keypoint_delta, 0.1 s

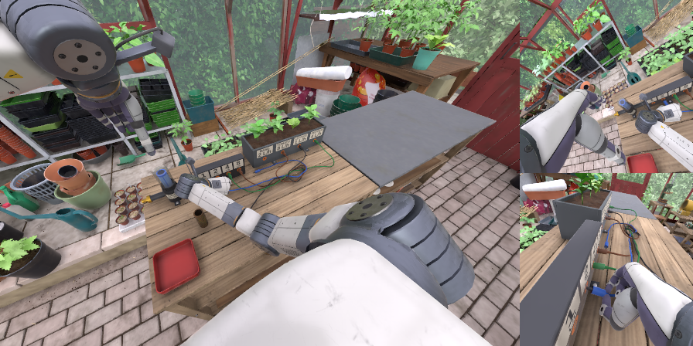R -177 634 498, -13 89 43, 95 0 30, 0, tips 17 37 106, 19 54 107, 6 45 62, -11 43 56, -22 42 51. L -257 224 315, 0 100 0, 63 0 -77, 96, tips 15 12 123, 21 -106 124, 4 -106 125, -13 -107 122, -28 -104 102. Base. Camera 1453, 0 74 68, 100 0 0

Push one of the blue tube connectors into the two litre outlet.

R498490501500501500500501500t503510495i502491495m500500500r500500500l501500500 L500500500 B500500500
